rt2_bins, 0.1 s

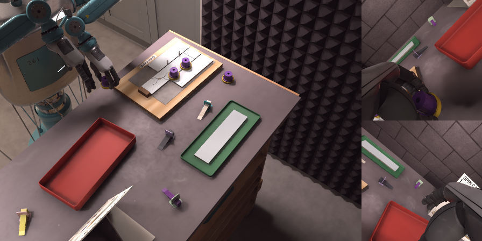R 508 -27 250, 0 0 -100, 100 0 0, 96, tips 15 -12 123, 21 106 124, 4 106 125. L 440 90 90, 2 2 -100, -98 -20 -2, 39, tips 15 -19 124, 24 -73 125, 6 -74 125. Base. Camera 1371 -375 1130, -47 40 -79, 69 73 -3

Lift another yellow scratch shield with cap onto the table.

0 128 128 128 128 128 128 0 128 128 128 128 128 128 128 128 128 125 109 122 128 128 95 190 128 128 128 128 128 128 128 128 128 128 128 128
